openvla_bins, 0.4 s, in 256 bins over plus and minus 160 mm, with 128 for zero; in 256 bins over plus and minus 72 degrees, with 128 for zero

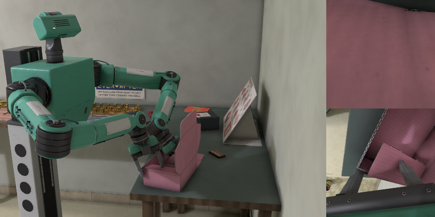R -45 237 1450, 31 92 24, 90 -37 22, 77. L 109 238 1621, 67 74 -4, 36 -27 89, 2. Base. Camera 714, -1 -96 -29

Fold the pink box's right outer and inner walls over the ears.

125 127 135 127 141 134 176 128 128 128 128 128 128 0 128 128 128
